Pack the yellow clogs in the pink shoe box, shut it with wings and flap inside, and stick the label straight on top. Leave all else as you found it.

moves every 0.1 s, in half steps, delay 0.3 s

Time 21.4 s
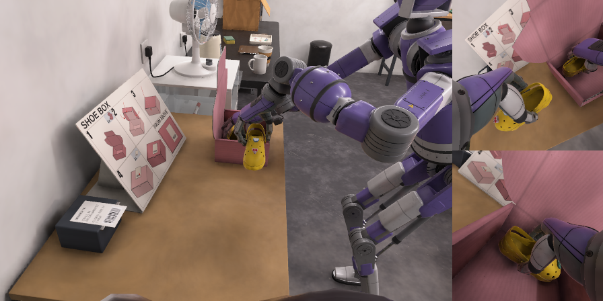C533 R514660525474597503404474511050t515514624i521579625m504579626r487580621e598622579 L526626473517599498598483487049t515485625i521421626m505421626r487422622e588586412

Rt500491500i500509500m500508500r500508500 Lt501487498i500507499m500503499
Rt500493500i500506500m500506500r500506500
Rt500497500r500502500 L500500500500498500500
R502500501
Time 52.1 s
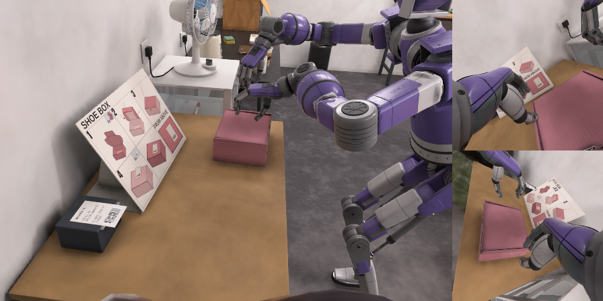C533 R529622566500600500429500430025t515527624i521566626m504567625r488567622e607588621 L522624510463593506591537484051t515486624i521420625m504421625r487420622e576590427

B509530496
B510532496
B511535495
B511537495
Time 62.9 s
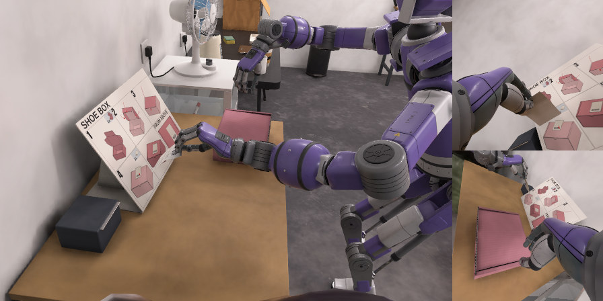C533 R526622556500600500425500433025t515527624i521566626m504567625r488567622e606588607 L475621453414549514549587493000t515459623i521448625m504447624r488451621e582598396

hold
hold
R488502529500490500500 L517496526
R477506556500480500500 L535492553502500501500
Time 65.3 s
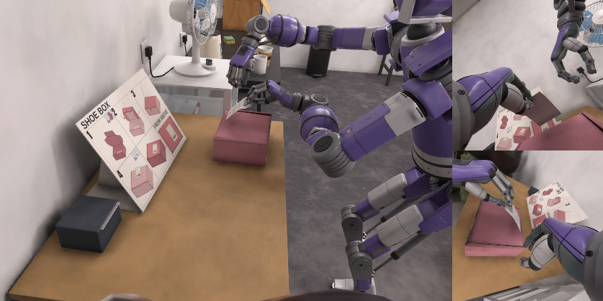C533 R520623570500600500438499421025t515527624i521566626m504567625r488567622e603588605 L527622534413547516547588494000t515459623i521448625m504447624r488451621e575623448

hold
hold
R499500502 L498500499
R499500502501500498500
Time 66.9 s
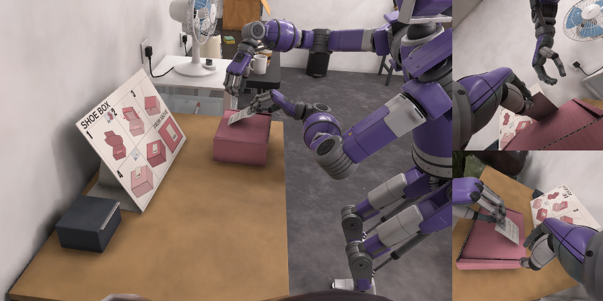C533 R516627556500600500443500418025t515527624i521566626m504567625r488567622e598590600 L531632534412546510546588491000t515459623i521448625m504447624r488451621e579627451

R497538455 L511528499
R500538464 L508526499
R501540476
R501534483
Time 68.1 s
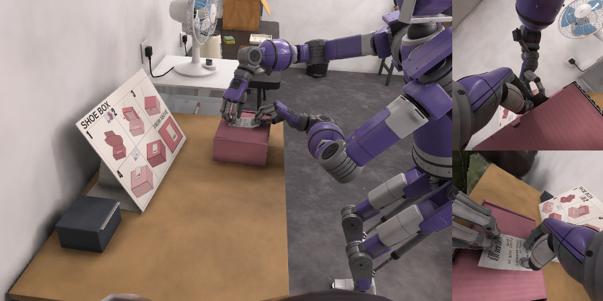C533 R514643537499600500447499415025t515526624i521565625m504567625r488567622e592597589 L535642533412546510546589491000t515459623i521448625m504447624r488451621e583630451

R500516500t500502501 L493494502496500482500t500501500i500499500m500499500r500499500
L492492501495500474500t500501500i500499500m500498500r500498500e487490497
L489492501496500469500t500502500i500498500m500497500r500498500
L489492501494500465500t500503500i500497500m500497500r500497500
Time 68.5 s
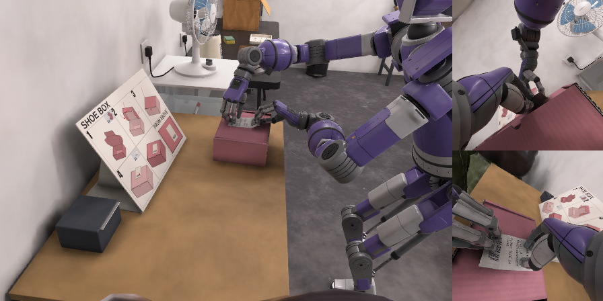C533 R514643537499600500447499415025t515526624i521565625m504566625r488567622e592597589 L534641533415551509550586490000t515459624i521447625m504447625r488451621e583630451

Ri500499500 L492492501493500464500t500507500i500493500m500493500r500493500
Rt500502499 L496492502495500468500t500510500i500492500m500493500r500493499
Rm501500501 L499494502495500471500t499510500r500492500
L504496501496500479500t499508500r500492500e491492505
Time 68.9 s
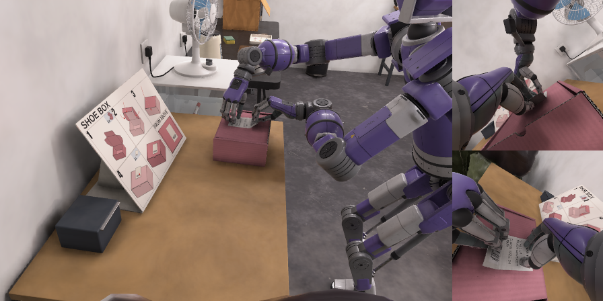C533 R514643537500600500447500415025t515527625i521567625m503566625r488567622e591597589 L533641533426567507566574487001t515461624i521445625m504444625r488449621e581628450

Rt500503499m501501501 L511496499497502485500m500499501
L516496500499500492500t499505501
Rt499502500m500503502 L517496498
Ri500502501m499504502 L518496499
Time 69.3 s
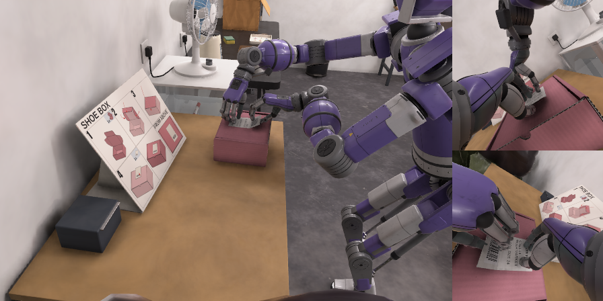C533 R514643537500600500447500415023t516527624i521565625m504564625r488567622e591597589 L533641533443582504581557484019t515471624i521437625m504438625r488438621e579627452

Rm499505502 L520496498t499501500r499500500
Rt498500500i500503501 L510500497t500496500
Rm499505502 L501502498498500499500t500495500
Rt498499500
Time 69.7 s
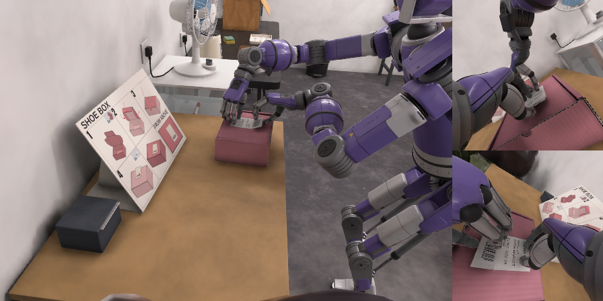C533 R514643537499600499447499415021t516529624i521565625m505564625r488567622e592598589 L537640533445583504582555484023t515475625i521437625m504437626r488436621e579627452

Rm499506502
Ri501504501
Rt497498501
Rm500506502 L497502500
Rm500506502
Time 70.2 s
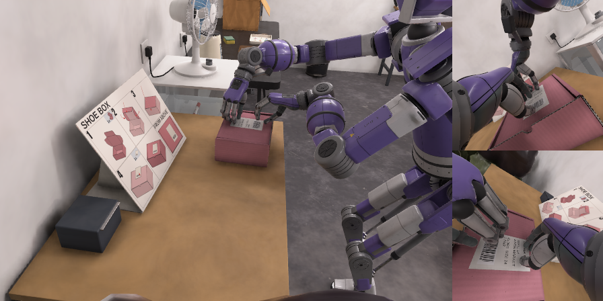C533 R514643537499600499447499415021t516529624i521565625m504565625r488567622e592598589 L538640532445584504582555484018t515470625i521437625m504437626r487436621e580627452

Rt497497500i500504501m500506502 L497502500
Rt497496500
hold
Rt497496500
R500508503 L499498489t500505500i500494501m500494500r500495500
R503496502501502498500 L501490466501502498500t500511500i500489501m500489500r500489500
R520488498t500499501 L497484442501504496500t500515500i500484500m500486500r501489501e492490438
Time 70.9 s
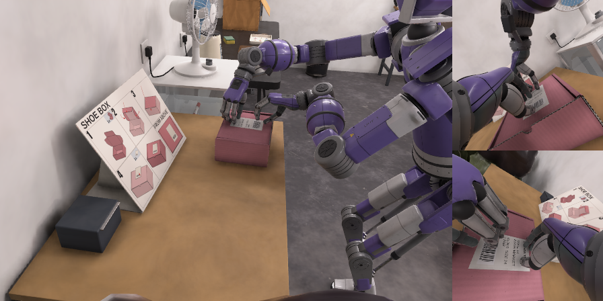C533 R514643537499600499447499415023t515528624i521566625m504566625r488567622e592598589 L538640532445584504582555484018t515470625i521437625m504437626r487436621e580627452

R546486490t502501500i499500499 L485482428499508494500m500489500r500489500e490480419
R556494490t502502500i500498499m500497499 L470482418499510492500r500493500e490472403
R545506492t502502500i500497500m500495499 L457482408500514487500i500498500e493460388
R525516494t501501500i500498500 L445482404501516486500e498448379
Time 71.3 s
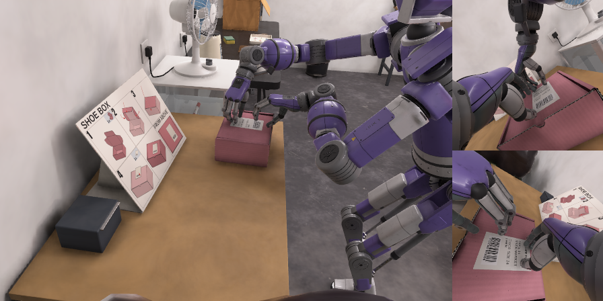C533 R517641536500600500446500416030t513525625i521569626m504571627r488567622e593597591 L537638524447585505583553483042t515482625i521425626m504425626r488426622e579627445

R510516497 L441482403501516486500e504436381
R502514501 L438484401500518484500e512428387
L438484404500518484500e519424398
R502502501 L451488426501514488500
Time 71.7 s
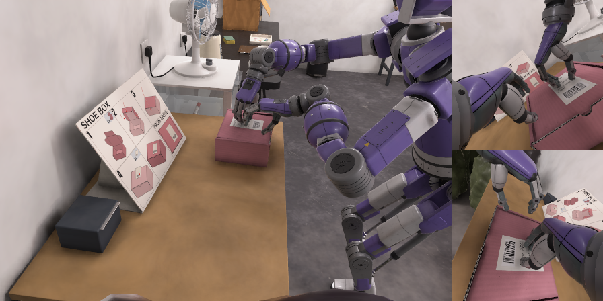C533 R525643535500600500446500416025t515527625i521566626m504567626r488567622e598599596 L528634505455589510585546474050t515486625i521420625m504421626r487420621e578619422

R503494502 L476492463
R518488499m501500500
R539488492
R549496490e524494524
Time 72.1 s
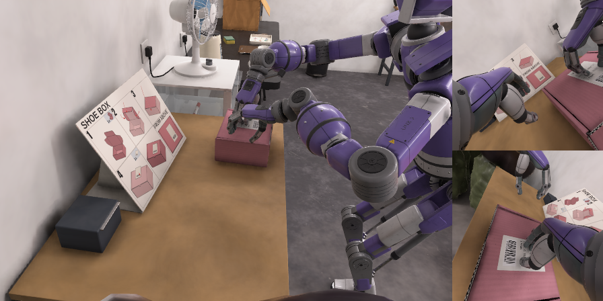C533 R525643535500600500446499416024t515527624i521566625m504566626r488567622e598599596 L517631488465593515585538464050t515486625i521421625m504421626r487420621e581604402

R539506492
R521512496m499500500
R510518497 L499502502498500499500
R503514500
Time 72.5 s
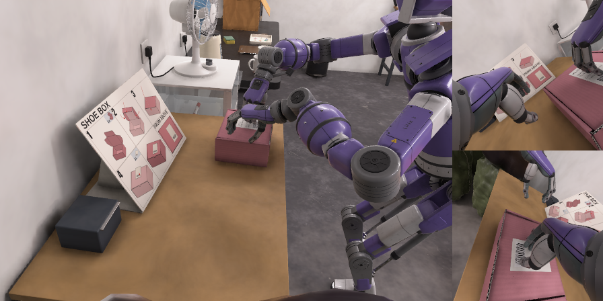C533 R533641533499600500446500416024t515527624i521566625m505566626r488567622e602598599 L518631487465592515585538464050t515486625i521421625m504421626r487420621e581603400

L500500500
R500496503501500498500
R499480502
R497474500
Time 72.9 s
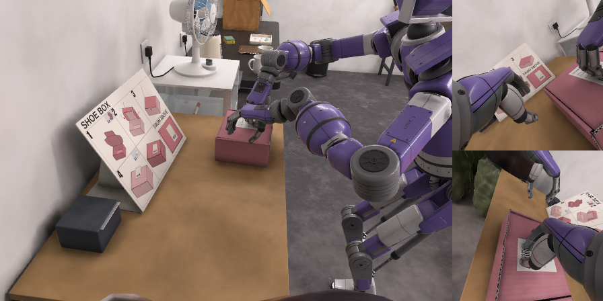C533 R535643533499600499446499416024t515527624i521566625m504566625r488567622e604599600 L517631488466593514585537464050t515486625i521421625m504421626r487420621e581603401

R500482500
hold
hold
hold
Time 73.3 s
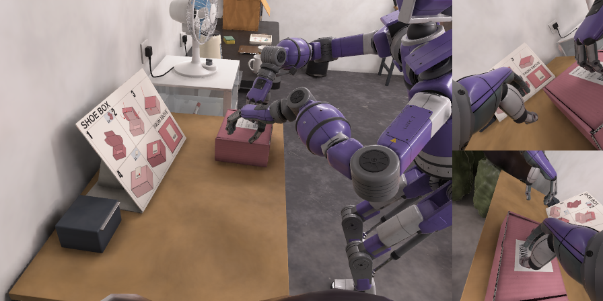C533 R534640533500600500446500416024t515527624i521566625m504566625r488567622e603598601 L517631488466593514585537464050t515486625i521421625m504421626r487420621e581603401

hold
hold
L503500500
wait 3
R501482506500502500500t500495500i500505500m500505500r500505500
R505464514500506500500t500492500i500508500m500508500r500508500
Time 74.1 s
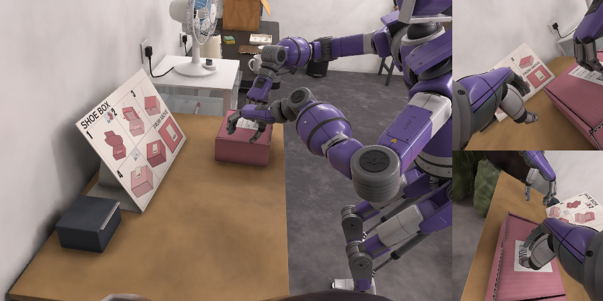C533 R535640533500600500446500416024t515527624i521566625m504566625r488567622e603597601 L518631488466593514585537464050t515486625i521421625m504421626r487420621e581603400

R512454530500510500500
R517454546500514500500
R521454564500520500500
R526456577500526500500
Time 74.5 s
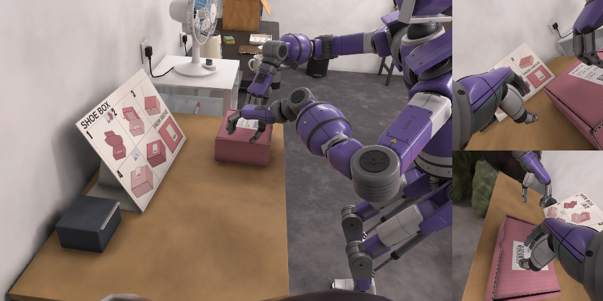C533 R535635535500600500444500417035t515522624i521572625m504572626r488572622e604596602 L518631487466593515585537464050t515486625i521421625m504421626r487420621e581603400

R529458583500528500500
R530462585498528499500
R531462587500528497500
R529464583501528498500e567462532
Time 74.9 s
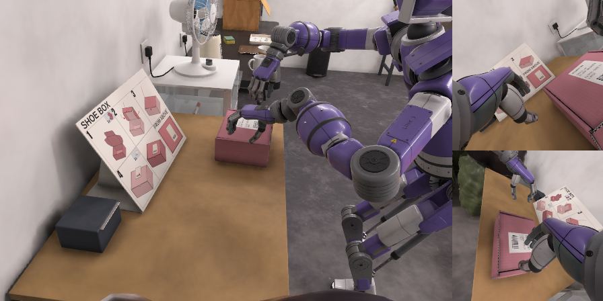C533 R540625549499600500431499428040t515519624i521574625m504574626r488575622e613590610 L518631488466593515585537464050t515486625i521421625m504421626r487420621e581603400

R518476552500518500500e539470518
R507492521
hold
hold
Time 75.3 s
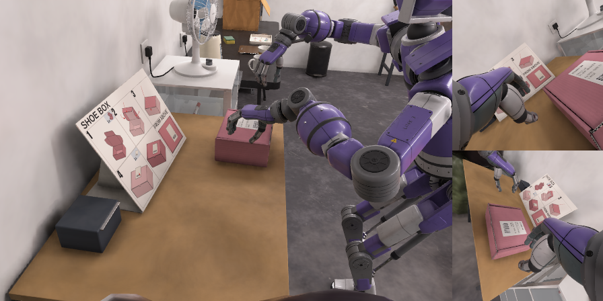C533 R546617567500600500418500443040t515519624i521574625m504574626r488575622e627583618 L518631488466593515585537464050t515486625i521421625m504421626r487420621e581603400

hold
hold
hold
hold
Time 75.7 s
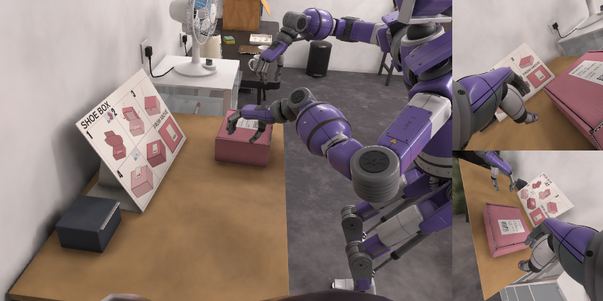C533 R546617568500600499417500444040t515519624i521574625m504574626r488575622e629582619 L518631487466593514585537464050t515486625i521421625m504421626r487420621e581604400

hold
hold
hold
hold
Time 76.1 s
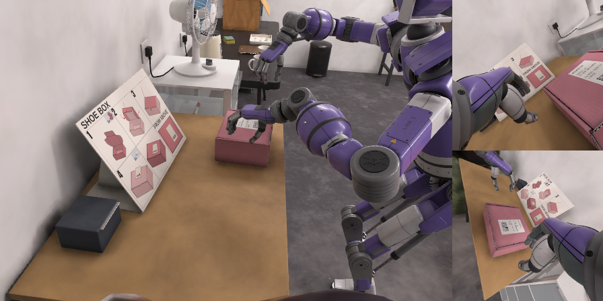C533 R546617568500600499417500444040t515519624i521574625m504574626r488575622e629582619 L518631487466593514585537464050t515486625i521421625m504421626r487420621e581604400

hold
hold
hold
hold
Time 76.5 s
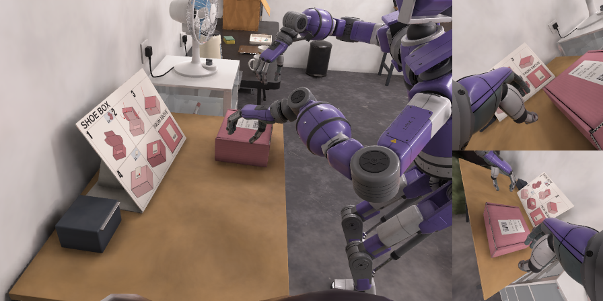C533 R546617568500600500417500444040t515519624i521574625m504574626r488575622e629582619 L518631487466593514585537464050t515486625i521421625m504421626r487420621e581604400

done
